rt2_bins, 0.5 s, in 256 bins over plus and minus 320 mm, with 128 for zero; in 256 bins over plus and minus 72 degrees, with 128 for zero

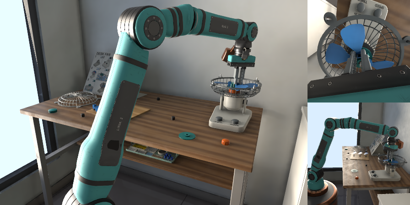R 608 -532 191, -1 2 -100, -17 99 2, 13. Base. Camera -497 -293 441, 94 14 -32, 14 -99 0

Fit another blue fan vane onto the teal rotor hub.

0 128 128 128 128 128 129 190 128 128 128
